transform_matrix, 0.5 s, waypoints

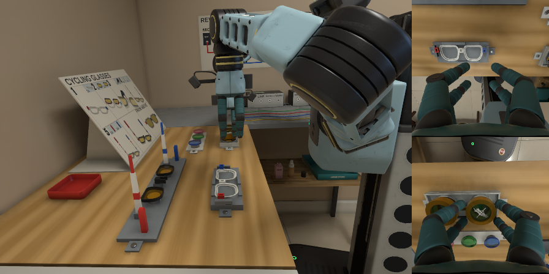R 382 -7 49, 0 0 -100, -22 98 0, 49, tips 19 -33 131, 19 33 131, -19 33 131, -19 -33 131. L 324 229 128, 0 0 -100, 22 -98 0, 35, tips 19 26 131, 19 -25 131, -19 -25 131, -19 26 131. Base. Camera 211 766 290, 30 -90 -31, -95 -29 -6
right matrix: -0.976 -0.217 0.000 0.382 -0.217 0.976 0.000 -0.007 0.000 0.000 -1.000 0.049; gripper: 0.049; thumb: 0.019 -0.033 0.131; index: 0.019 0.033 0.131; middle: -0.019 0.033 0.131; ring: -0.019 -0.033 0.131
left matrix: 0.976 0.218 -0.001 0.324 0.218 -0.976 0.000 0.229 -0.001 0.000 -1.000 0.128; gripper: 0.035; thumb: 0.019 0.026 0.131; index: 0.019 -0.025 0.131; middle: -0.019 -0.025 0.131; ring: -0.019 0.026 0.131
base: 0.000 0.000 0.000

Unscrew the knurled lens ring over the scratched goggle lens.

right matrix: -0.976 -0.217 0.003 0.382 -0.217 0.976 -0.003 -0.007 -0.002 -0.004 -1.000 0.045; gripper: 0.039; thumb: 0.019 -0.028 0.131; index: 0.019 0.028 0.131; middle: -0.019 0.028 0.131; ring: -0.019 -0.028 0.131
left matrix: 0.978 0.208 -0.001 0.324 0.208 -0.978 -0.006 0.229 -0.002 0.005 -1.000 0.127; index: 0.019 -0.026 0.131; middle: -0.019 -0.026 0.131
